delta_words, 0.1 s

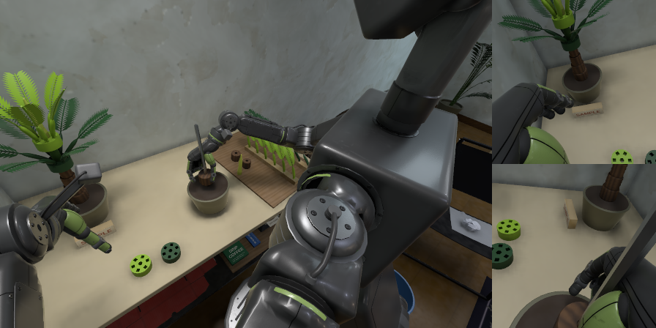R -104 595 585, 8 92 -39, -98 1 -17, 33, tips 22 10 124, 16 70 125, 7 45 64, -10 43 57, -21 41 52. L -263 412 254, 20 94 29, 80 1 -60, 96, tips 15 12 123, 21 -106 124, 4 -106 125, -13 -107 122, -28 -104 102. Base. Camera 745, 6 66 75, 100 -9 0

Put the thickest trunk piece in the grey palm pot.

R left 2 up 9 close 14t493514499i500499499m500500500r500500500l500500499 L left 1 down 1 away 1 tipaway 0 B500500500
